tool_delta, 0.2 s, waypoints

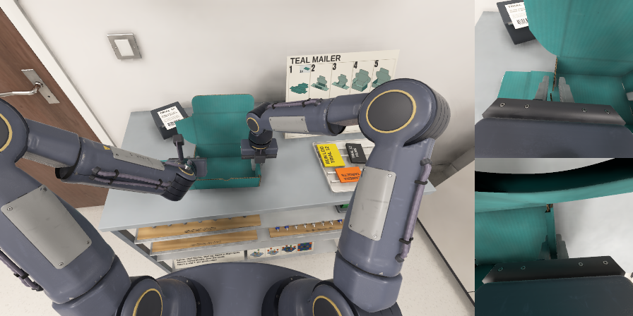R 67 609 437, 0 100 1, 100 0 5, 9. L -147 562 430, -3 64 77, 100 1 3, 20. Base. Head 0 52. Camera 1494, 0 79 61, 100 0 0

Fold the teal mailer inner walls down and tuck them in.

R500500502500500500491 L509495485501482498500 B500500500 E499500
